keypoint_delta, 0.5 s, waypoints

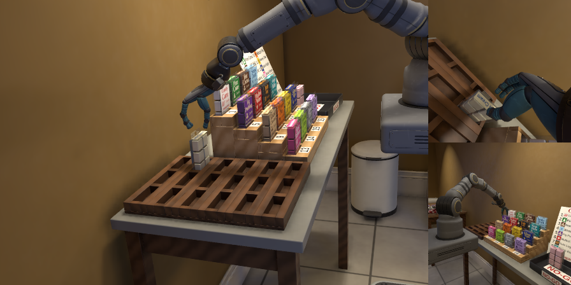R -77 334 1147, 0 100 0, -93 0 36, 33, tips 12 17 104, 18 62 105, 3 63 105. Base. Camera 1259, -3 32 95, 100 10 0

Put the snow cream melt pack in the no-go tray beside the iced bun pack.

R501544501t500500500i500500500m500500500 B500500500
